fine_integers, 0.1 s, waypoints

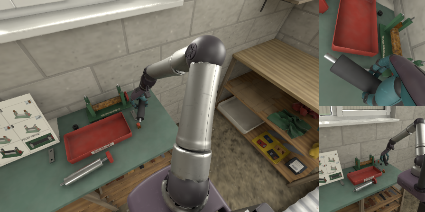R 546 -58 121, -10 -19 -98, 47 86 -21, 34, tips 15 23 124, 23 72 125, 6 72 125, -10 42 56, -22 42 51. Base. Camera 10 116 803, 55 -30 -78, -47 -88 0
54649,-5762,12095,-7548,-29821,3209,3449,1540,2286,12399,2337,7231,12518,608,7238,12497,-1037,4199,5610,-2184,4157,5091,0,0,0

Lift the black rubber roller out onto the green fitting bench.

51098,-9158,7602,-5055,-30509,3274,2034,1737,4629,11765,2259,5835,12200,624,6095,12069,-966,4136,5648,-2105,4061,5177,15,1,7
